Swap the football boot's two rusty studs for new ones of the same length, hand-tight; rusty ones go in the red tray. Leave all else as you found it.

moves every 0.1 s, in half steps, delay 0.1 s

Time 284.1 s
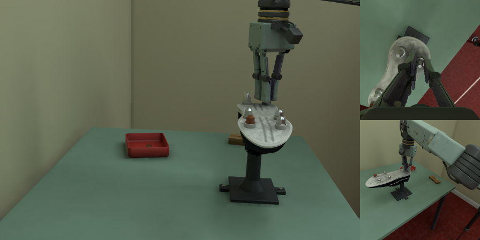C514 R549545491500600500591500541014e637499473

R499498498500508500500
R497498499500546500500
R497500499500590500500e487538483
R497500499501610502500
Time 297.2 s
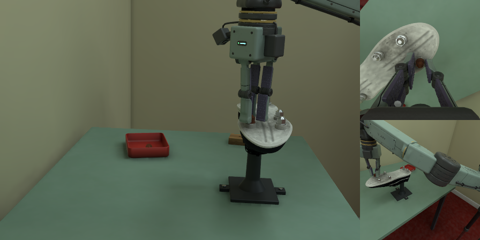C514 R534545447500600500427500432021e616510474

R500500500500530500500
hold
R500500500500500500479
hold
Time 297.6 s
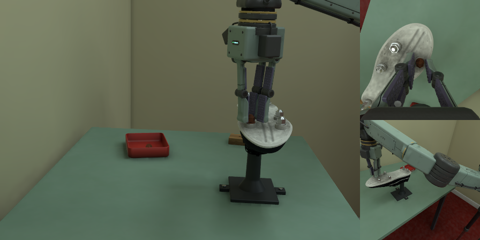C514 R534545447500600500413500451021e616511474

hold
hold
hold
hold
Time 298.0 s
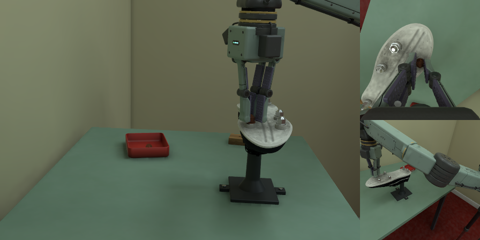C514 R534545447500600500413500450013e616511474

R500500500499494498500
R500500500499458498500
R500500500500414500500
R500500500500390500500
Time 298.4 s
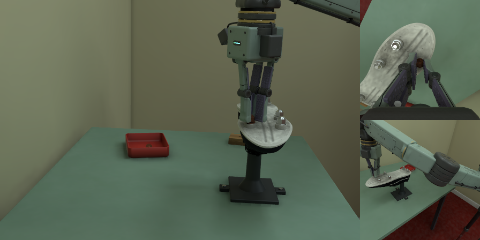C514 R534545447500600500425500434012e615510474

R500500500500388500500
R500500500500386500500
R500500500500386500500
R500500500500386500500
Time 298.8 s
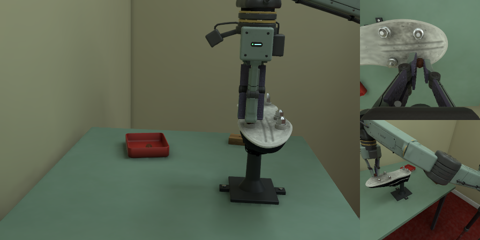C514 R534545447500600500499500400012e616509474

R500500500500386500500
R500500500500386500500
R500500500500384500500
R500500500500386500500
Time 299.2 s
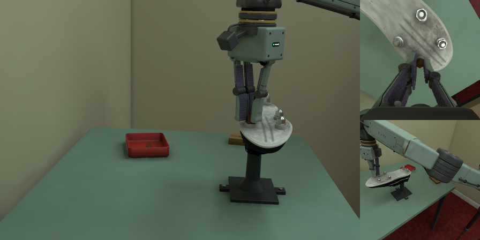C514 R534545447500600500574500432012e616507475

R500500500500386500500
R500500500500386500500
R498500501500384500500
R498500501500388500500
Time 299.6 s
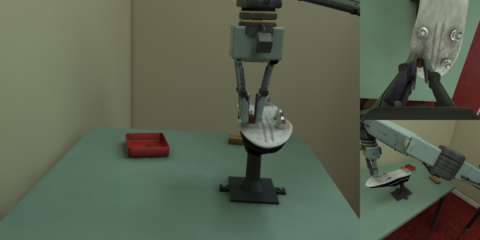C514 R534545447500600500600500509012e617504476

R500500500500386500500
R500500500500386500500
R500500500500384500500
R500500500500384500500
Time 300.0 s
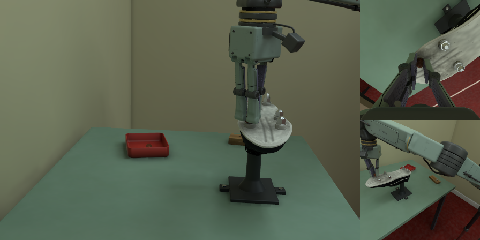C514 R534545447500600500569500573012e617501477

R500500500500390500500
R500500500500426500500
R500500500502468499500
hold
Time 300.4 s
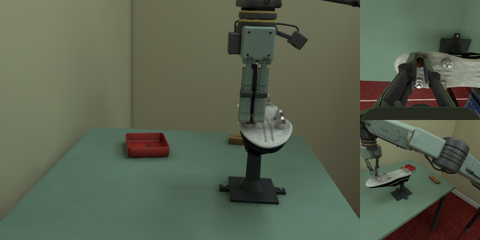C514 R534545447500600500501500600012e617499479

R500500500500500500500
hold
R500500500500500500510
R500500500500500500508
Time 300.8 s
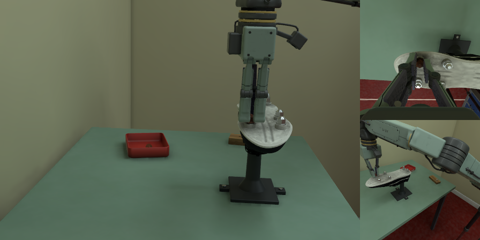C514 R534545447500600500500500600012e617499479

hold
hold
R500500500502506499500
R500500500502542499500
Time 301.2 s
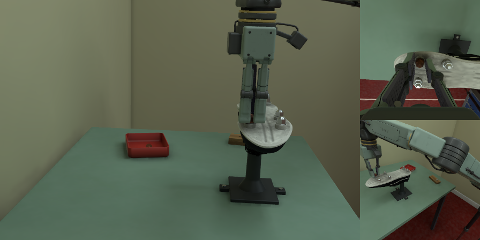C514 R534545447500600500501500600021e617499479

R500500500500586500500
R499500498500610500500
R500500500500614500500
R500502500500614500500
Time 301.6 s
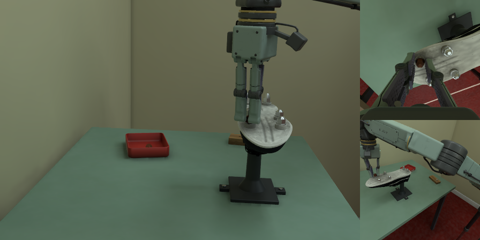C514 R534545447500600500559500581021e617501478

R500500500500612500500
R500498500500616500500
R500500500500616500500
R500502500500614500500
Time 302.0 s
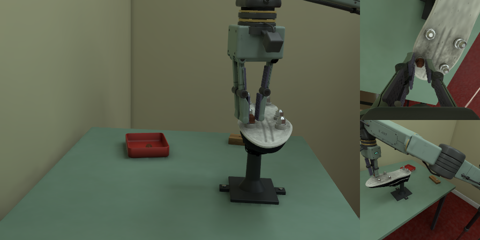C514 R534545447500600500599500510021e617503476

R500500500500612500500
R500500500500616500500
R500500500500616500500
R500500500500616500500
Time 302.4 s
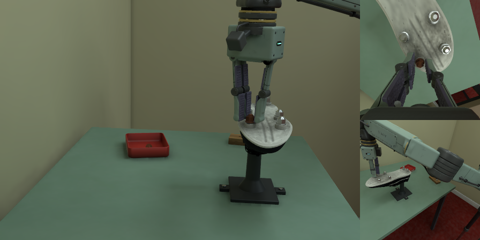C514 R534545447500600500582500443021e617506475

R500500500500614500500
R500500500500614500500
R500500500500616500500
R500500500500616500500
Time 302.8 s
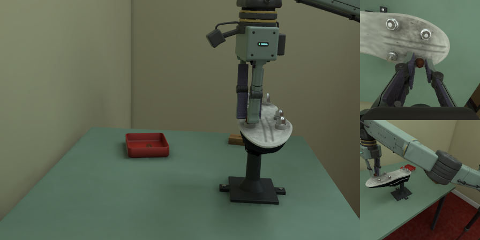C514 R534545447500600500501500400021e616508474

R498500501500616500500
R498500501500616500500
R500502500499616498500
R500500500499614498500
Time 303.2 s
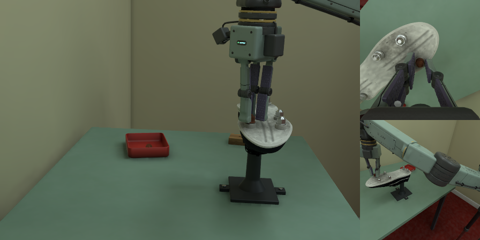C514 R533545447500600500427500432021e616510474

R500500500500616500500
R500500500502614499500
R502500499500612500500
R500500500500594500500
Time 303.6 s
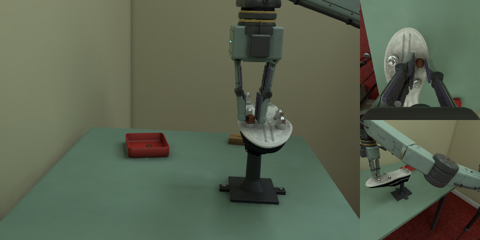C514 R534545447500600500400500509021e615512474

R500500500500570500500
R500500500500540500500
hold
hold
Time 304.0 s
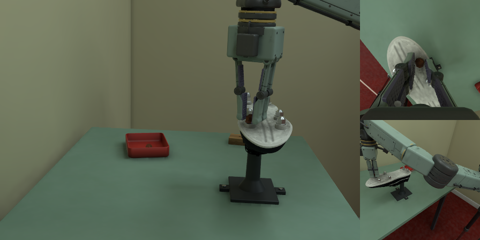C514 R534545447500600500414500550021e615512473

R500500500500500500480
hold
hold
hold
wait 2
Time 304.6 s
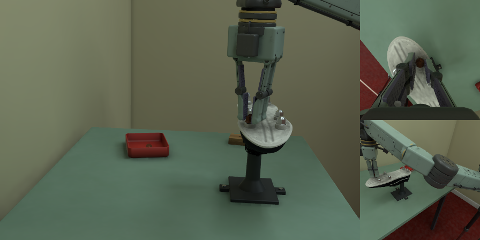C514 R534545447500600500414500551015e615512473

hold
hold
R500500500500494500500
R500500500500458500500
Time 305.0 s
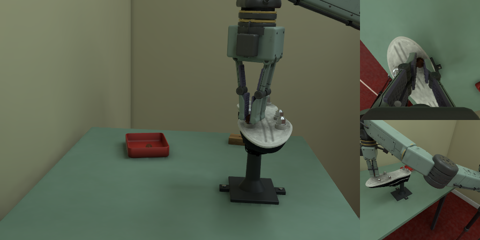C514 R534545447500600500414500550013e615512473

R500500500500414500500
R500500500500392500500
R500500500500388500500
R500500500500384500500
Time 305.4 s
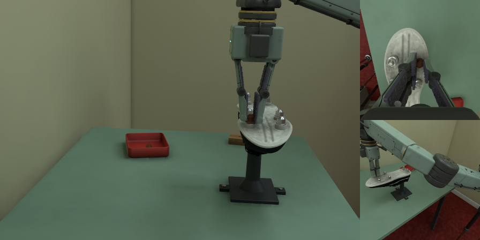C514 R534545447500600500400500492012e615512474

R500500500500384500500
R500500500500386500500
R500500500500388500500
R500500500500384500500
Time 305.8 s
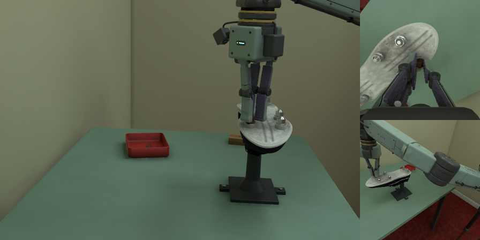C514 R534545447500600500440500420012e616510474

R500500500500386500500
R500500500500384500500
R500500500500388500500
R500500500498386501500
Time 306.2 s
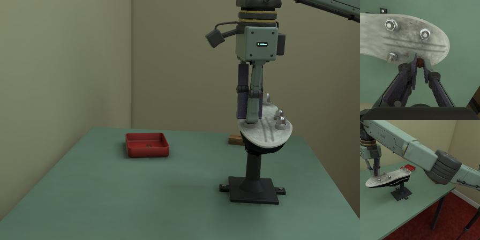C514 R534545447500600501519501402012e616508475

R500500500497384499500
R500500500500384500500
R500500500500386500500
R500500500500386500500
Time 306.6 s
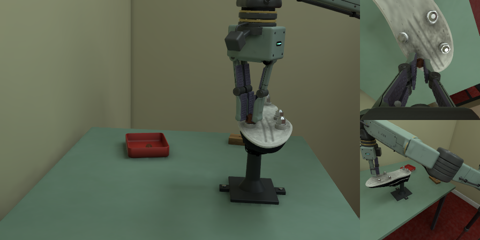C514 R534545447500600500586501448012e616506475

R498500501499384498500
R498500501499384498500
R500500500500386500500
R500500500500386500500
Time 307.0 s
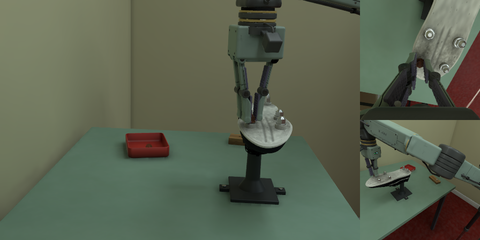C514 R534545447500600500595500530012e617504476

R500500500499388498500
R500500500499386498500
R500500500500388500500
R500500500500404500500
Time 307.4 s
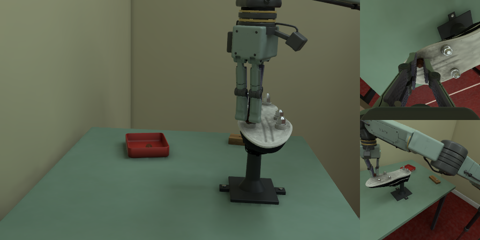C514 R534545447500600500543500590012e617501478

R500500500500430500500
R500500500500462500500
hold
R500500500502498499500
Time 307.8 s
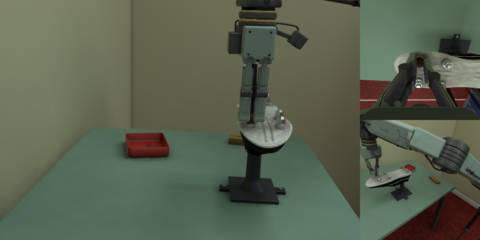C514 R534545447500600500502500600012e617499479

hold
hold
R500500500500500500510
R500500500500500500508
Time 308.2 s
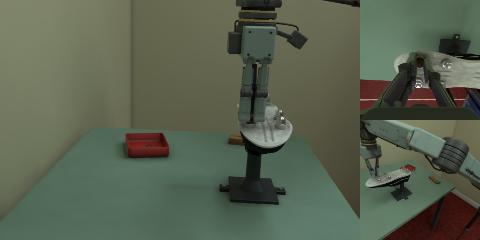C514 R534545447500600500501500600013e617499479

hold
hold
R500500500500504500500
R500500500500542500500
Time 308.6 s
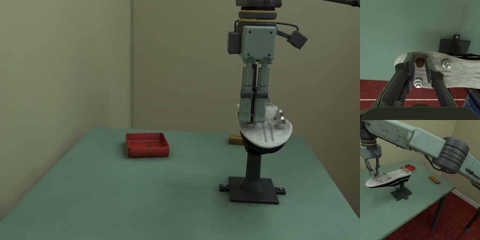C514 R534545447500600500501500600021e617499479

R500500500500586500500
R499500498500610500500
R500500500500614500500
R500500500500616500500
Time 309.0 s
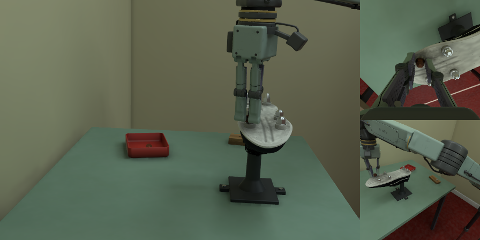C514 R534545447500600500558500582021e617501478

R500500500500616500500
R500500500500614500500
R500500500500614500500
R500500500500614500500
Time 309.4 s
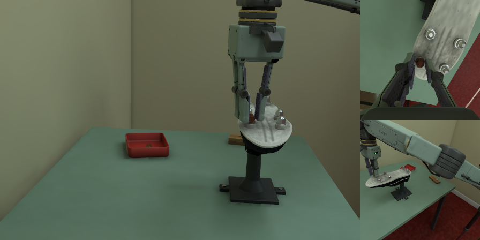C514 R534545447500600500599500511021e617503476

R498500501500614500500
R500502500500616500500
R500500500500614500500
R500500500500614500500
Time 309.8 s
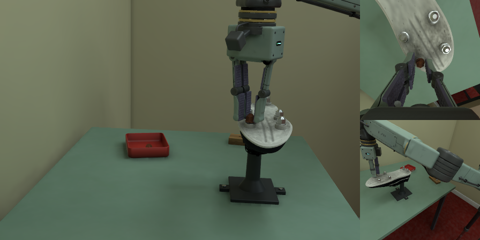C514 R533545447500600500581500442021e616506475

R500500500500616500500
R500502500500614500500
R500500500500616500500
R500500500500614500500
